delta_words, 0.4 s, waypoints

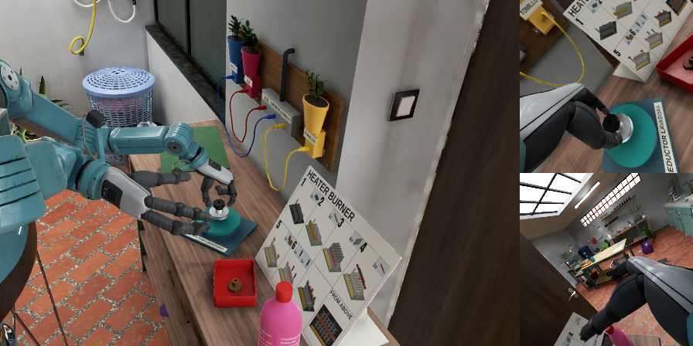R -85 428 586, 90 25 36, 36 3 -93, 96, tips 15 -12 123, 21 106 124, 4 106 125. L -76 773 1038, 0 100 0, -100 0 -9, 27, tips 15 -17 125, 15 -76 125, 7 -44 73. Base. Camera 877, 3 54 84, 100 -5 0

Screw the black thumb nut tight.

R right 0 L away 1 ccw 50 open 1t500500500i500500500m500500500 B500500500
